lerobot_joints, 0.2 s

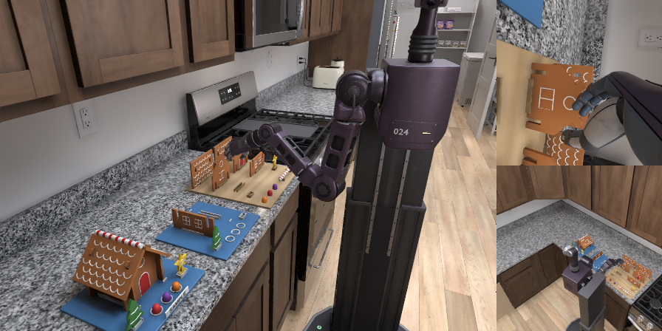R joints 2 3 112 126 4 -71 -64, -77 -554 1050, -62 -34 -71, 45 -89 3, 28, tips 13 19 104, 18 60 105, 4 60 105, -11 60 102, -23 62 92. Torso joints 844. Base. Camera 1054 -219 1544, -88 -23 -41, -24 97 -1
{"j1.pos": 1.9, "j2.pos": 3.0, "j3.pos": 111.5, "j4.pos": 125.5, "j5.pos": 3.7, "j6.pos": -71.3, "j7.pos": -64.5, "grip.pos": 35, "thumb_x.pos": 12.7, "thumb_y.pos": 19.2, "thumb_z.pos": 104.4, "index_x.pos": 17.6, "index_y.pos": 60.1, "index_z.pos": 105.5, "middle_x.pos": 3.9, "middle_y.pos": 59.6, "middle_z.pos": 104.8, "ring_x.pos": -10.5, "ring_y.pos": 59.8, "ring_z.pos": 102.2, "little_x.pos": -23.0, "little_y.pos": 61.7, "little_z.pos": 92.3, "t1.pos": 844.1, "forward.pos": 0.0, "left.pos": 0.0, "turn_left.pos": 0.0}

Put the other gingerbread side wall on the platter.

{"j1.pos": 1.7, "j2.pos": 5.2, "j3.pos": 116.0, "j4.pos": 122.8, "j5.pos": -3.0, "j6.pos": -71.1, "j7.pos": -62.6, "grip.pos": 35, "thumb_x.pos": 12.6, "thumb_y.pos": 18.7, "thumb_z.pos": 104.3, "index_x.pos": 17.6, "index_y.pos": 60.0, "index_z.pos": 104.6, "middle_x.pos": 3.9, "middle_y.pos": 59.6, "middle_z.pos": 104.8, "ring_x.pos": -10.9, "ring_y.pos": 59.3, "ring_z.pos": 102.0, "little_x.pos": -22.9, "little_y.pos": 61.8, "little_z.pos": 92.3, "t1.pos": 844.9, "forward.pos": 0.1, "left.pos": 0.0, "turn_left.pos": 0.0}
